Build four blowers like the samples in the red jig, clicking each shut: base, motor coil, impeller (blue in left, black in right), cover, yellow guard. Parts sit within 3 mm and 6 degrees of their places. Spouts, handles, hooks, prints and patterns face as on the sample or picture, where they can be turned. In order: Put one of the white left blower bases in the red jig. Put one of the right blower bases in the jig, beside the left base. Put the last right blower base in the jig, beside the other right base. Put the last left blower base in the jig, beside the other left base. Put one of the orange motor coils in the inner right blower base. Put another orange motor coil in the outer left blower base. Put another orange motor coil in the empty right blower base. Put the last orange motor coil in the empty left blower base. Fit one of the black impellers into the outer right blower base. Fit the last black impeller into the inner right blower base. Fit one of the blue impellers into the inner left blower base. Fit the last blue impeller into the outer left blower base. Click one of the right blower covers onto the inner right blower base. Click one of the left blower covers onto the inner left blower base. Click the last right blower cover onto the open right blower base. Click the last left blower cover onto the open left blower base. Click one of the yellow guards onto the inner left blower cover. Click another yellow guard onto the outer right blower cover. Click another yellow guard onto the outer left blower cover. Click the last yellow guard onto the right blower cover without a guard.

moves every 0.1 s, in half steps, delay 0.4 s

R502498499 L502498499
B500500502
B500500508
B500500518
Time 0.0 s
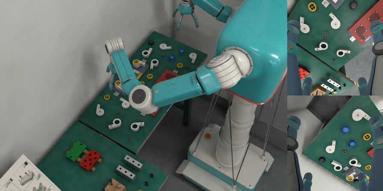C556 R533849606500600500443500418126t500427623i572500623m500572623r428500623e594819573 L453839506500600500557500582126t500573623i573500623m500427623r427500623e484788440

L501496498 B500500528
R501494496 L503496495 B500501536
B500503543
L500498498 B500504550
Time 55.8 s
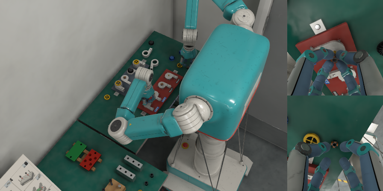C556 R536890566500600500554500416026t500480623i520500623m500519623r481500623e549783613 L481890505501600500402501521010t500511623i512500622m500488622r488500622e457843437

hold
L502496499
L501492497500498500500
L499492496
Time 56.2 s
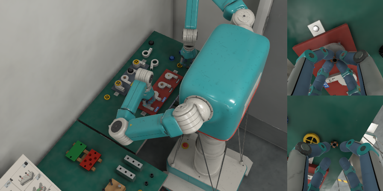C556 R536890566500600500554500416026t500480623i520500623m500519623r481500623e549783613 L481892506501600500402500521010t500511622i512500622m500488622r488500622e458843437

L497496495501496502500
L498502497
L499506498500498500500
hold
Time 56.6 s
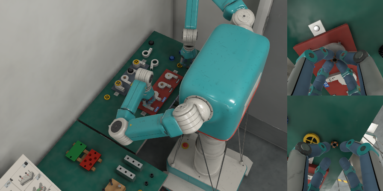C556 R536890566500600500554500416026t500480623i520500623m500519623r481500623e549783613 L481891505501600500402501520010t500511623i512500622m500488622r488500622e457843436

hold
hold
L499496498
L499490498
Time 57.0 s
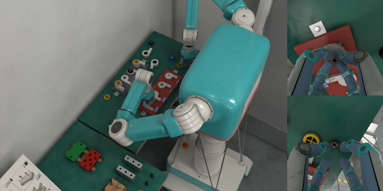C556 R536890566500600500554500416026t500480623i520500623m500519623r481500623e549783613 L481892505501600501402500518010t500511622i512500622m500488623r488500622e458844436

L499482498
L499476498
L500480500
L503486501
L502492499
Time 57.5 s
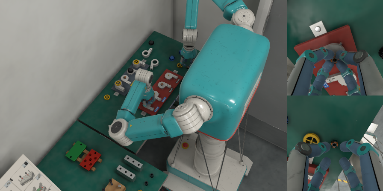C556 R536890566500600500554500416026t500480623i520500623m500519623r481500623e549783613 L481891505500600500402500518010t500511623i512500622m500488623r488500622e457843436

L502496499
hold
Lm501510495r507500497
hold
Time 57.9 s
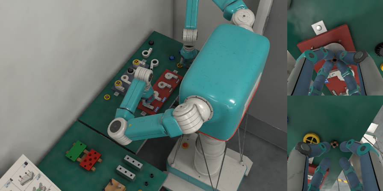C556 R536890566500600500554500416026t500480623i520500623m500519623r481500623e549783613 L481888505500600501402500518010t500511623i512500622m500488623r488500622e457842436

L502500499
L502504499
L502508499
L503510501
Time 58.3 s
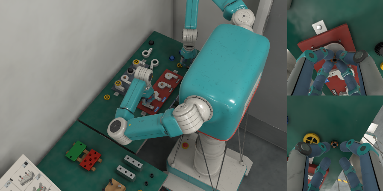C556 R536890566500600500554500416026t500480623i520500623m500519623r481500623e549783613 L480887505500600501402500518010t500511623i512500622m500488623r488500622e457842436

L501508502
L500508500
L502508499
L502510499
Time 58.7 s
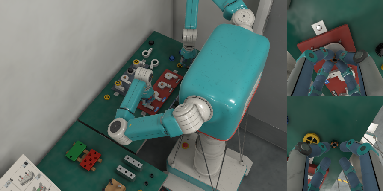C556 R536890566500600500554500416026t500480623i520500623m500519623r481500623e549783613 L481889505500600500402500518010t500511623i512500622m500488623r488500623e457842436

hold
hold
hold
L499496498
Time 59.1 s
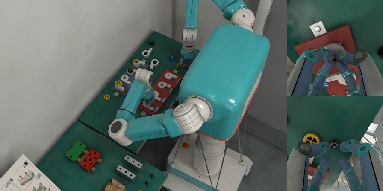C556 R536890566500600500554500416026t500480623i520500623m500519623r481500623e549783613 L481891505500600501402500518010t500511623i512500622m500488623r488500623e457843436

L499492498
L495492496500498500500
L496494493500496500500
L498502494
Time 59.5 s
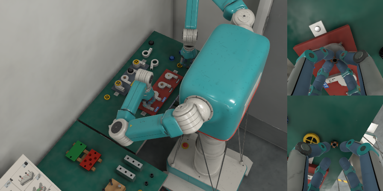C556 R536890566500600500554500416026t500480623i520500623m500519623r481500623e549783613 L481892505501600501402500518010t500511623i512500622m500488622r488500623e458844436

L498508497
hold
hold
hold
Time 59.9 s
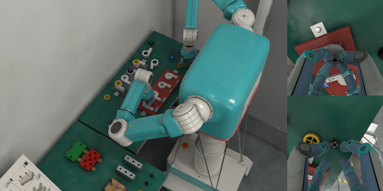C556 R536890566500600500554500416026t500480623i520500623m500519623r481500623e549783613 L480891504501600501401501517010t500511623i512500622m500488622r488500623e457843435

L497498499
L499494498
L501494497498504501500
L501498497500508500500
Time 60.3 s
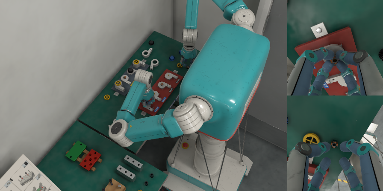C556 R536890566500600500554500416026t500480623i520500623m500519623r481500623e549783613 L480892504501600501401501517010t500511622i512500622m500488622r488500623e458844435

L501502497
L501506497
L502506499
hold
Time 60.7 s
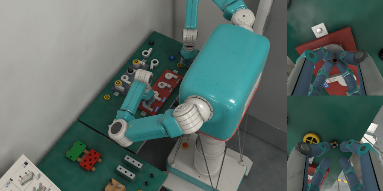C556 R536890566500600500554500416026t500480623i520500623m500519623r481500623e549783613 L480891504501600500402501518010t500511623i512500622m500488622r488500623e457843435

L499502498
hold
hold
L499496498
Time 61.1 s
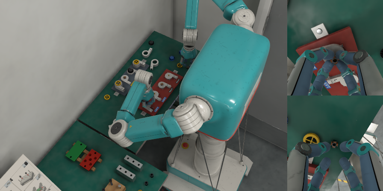C556 R536890566500600500554500416026t500480623i520500623m500519623r481500623e549783613 L481892504501600501402501520010t500511623i512500622m500488622r488500623e457843435

L500492500
L499490503499498503500
L502488503501496502500
L503490505500492500500
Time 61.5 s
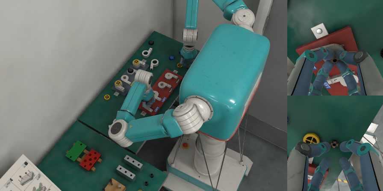C556 R536890566500600500554500416026t500480623i520500623m500519623r481500623e549783613 L481892504501600501402501520010t500511623i512500622m500488622r488500623e457843435

L503494505500488500500
L503496505500488500500
L504498502500492500500
L503498501500496500500
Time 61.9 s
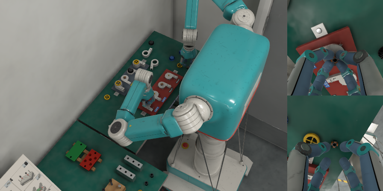C556 R536890566500600500554500416026t500480623i520500623m500519623r481500623e549783613 L480890504500600501402500519010t500511623i512500622m500488622r488500623e457843435

L503498501500498500500
hold
hold
L502500499
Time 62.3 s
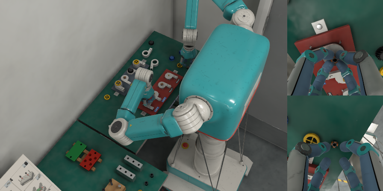C556 R536890566500600500554500416026t500480623i520500623m500519623r481500623e549783613 L481890505500600500401500510010t500511623i512500622m500488622r488500623e458844437

L502502499500498500500
L502504499
L503506501i493500497r508500496
L503506501
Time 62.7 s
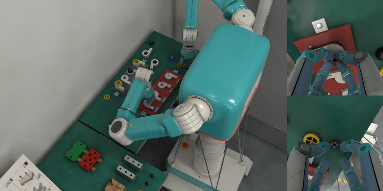C556 R536890566500600500554500416026t500480623i520500623m500519623r481500623e549783613 L481890505500600500400500510010t500511623i512500622m500488622r488500623e458844437

L502504499
hold
hold
hold
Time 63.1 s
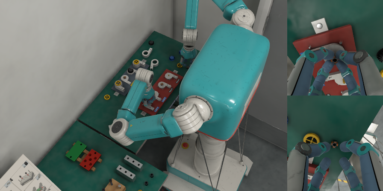C556 R536890566500600500554500416026t500480623i520500623m500519623r481500623e549783613 L481892506500600500400500509010t500511623i512500622m500488622r488500623e458845437

Lt500497498i496500498m500505497r504500498
L500500500t500499500i499500500m500501500r501500500
L500496500t500501500i502500500m500498500r498500500
L502492499t500503500i503500500m500497500r497500500
L502488499
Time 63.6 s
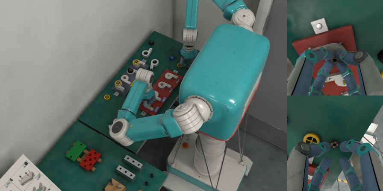C556 R536890566500600500554500416026t500480623i520500623m500519623r481500623e549783613 L481892505500600500400500509010t500511623i512500622m500488622r488500623e458845437

L503486501
L503490501t500502500
Lr499500500
hold
